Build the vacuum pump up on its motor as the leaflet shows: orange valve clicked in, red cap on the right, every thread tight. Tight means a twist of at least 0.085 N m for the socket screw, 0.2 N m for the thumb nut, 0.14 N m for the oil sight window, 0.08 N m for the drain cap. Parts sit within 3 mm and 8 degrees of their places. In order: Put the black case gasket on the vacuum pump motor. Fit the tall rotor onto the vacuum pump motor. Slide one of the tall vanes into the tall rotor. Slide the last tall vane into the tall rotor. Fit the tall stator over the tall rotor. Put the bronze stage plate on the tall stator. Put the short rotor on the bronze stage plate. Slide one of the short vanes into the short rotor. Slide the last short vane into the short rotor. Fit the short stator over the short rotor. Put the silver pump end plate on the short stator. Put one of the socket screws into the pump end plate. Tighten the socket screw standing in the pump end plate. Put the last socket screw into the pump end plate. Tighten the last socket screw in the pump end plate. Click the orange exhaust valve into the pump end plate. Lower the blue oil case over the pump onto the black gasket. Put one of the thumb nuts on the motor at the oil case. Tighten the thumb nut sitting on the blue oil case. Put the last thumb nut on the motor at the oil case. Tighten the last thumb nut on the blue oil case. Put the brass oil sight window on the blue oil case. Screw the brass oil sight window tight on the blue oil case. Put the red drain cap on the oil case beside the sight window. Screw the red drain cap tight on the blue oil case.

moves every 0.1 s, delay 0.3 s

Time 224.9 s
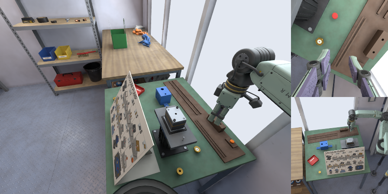C542 R577598328500600500571501570033e586549239 E500542

R544533492500518500500e504520494
R540531493500517499500
R532529494500514499500
R520527497501509499500
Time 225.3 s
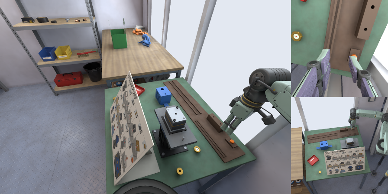C542 R596612324499600499588501548033e587556235 E500542

R509525499
R502516500
R500506500
hold
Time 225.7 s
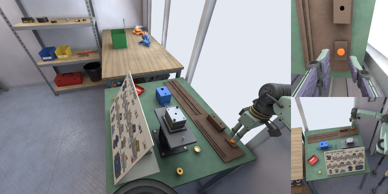C542 R607624322499600500595501533033e589563234 E500542

hold
R500508501
R500516501
R500519500
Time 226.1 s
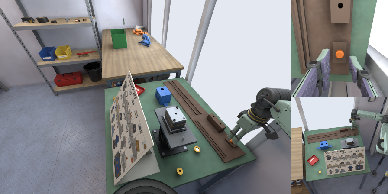C542 R607627322500600500594500533033e589565233 E500542

R500516500
R500509500
R500503500
hold
